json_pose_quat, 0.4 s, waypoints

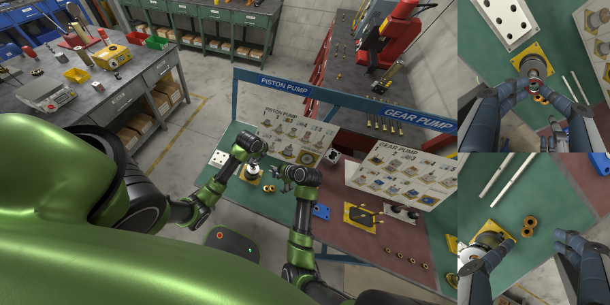R 461 -96 956, 0 0 -100, -64 -77 0, 62, tips 0 -40 145, 12 39 147, -12 39 146. L 510 53 993, 1 0 -100, 77 -64 1, 16, tips 0 17 144, 12 -16 146, -12 -16 146. Base. Camera 97 27 1700, 49 21 -85, 39 -92 0
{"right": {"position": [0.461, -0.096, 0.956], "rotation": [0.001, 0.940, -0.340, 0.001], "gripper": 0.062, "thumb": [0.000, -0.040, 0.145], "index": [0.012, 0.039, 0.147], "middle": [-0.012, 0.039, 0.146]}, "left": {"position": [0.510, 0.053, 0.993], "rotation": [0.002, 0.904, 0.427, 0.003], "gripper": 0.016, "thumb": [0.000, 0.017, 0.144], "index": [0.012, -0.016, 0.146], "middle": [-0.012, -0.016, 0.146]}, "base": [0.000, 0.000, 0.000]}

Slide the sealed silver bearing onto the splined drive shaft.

{"right": {"middle": [-0.012, 0.040, 0.146]}, "left": {"position": [0.509, 0.055, 0.981], "rotation": [0.001, 0.904, 0.427, -0.015], "gripper": 0.001, "thumb": [0.000, 0.003, 0.139], "index": [0.012, -0.005, 0.142], "middle": [-0.012, -0.005, 0.142]}}
